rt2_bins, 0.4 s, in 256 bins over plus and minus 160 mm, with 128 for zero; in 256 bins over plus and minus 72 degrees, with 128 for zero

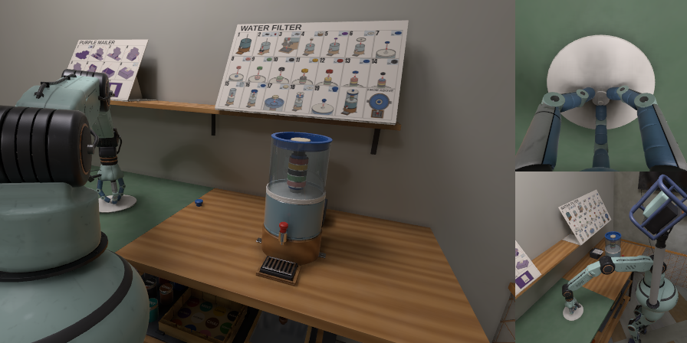R 490 441 26, -1 -1 -100, 52 85 -1, 21, tips 0 -19 145, 16 9 145, -16 9 145. Base. Camera -274 -437 484, 90 32 -29, 35 -94 5

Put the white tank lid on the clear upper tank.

0 128 119 148 128 128 128 244 128 128 128 128 128 128 128 128 128 128 128 128
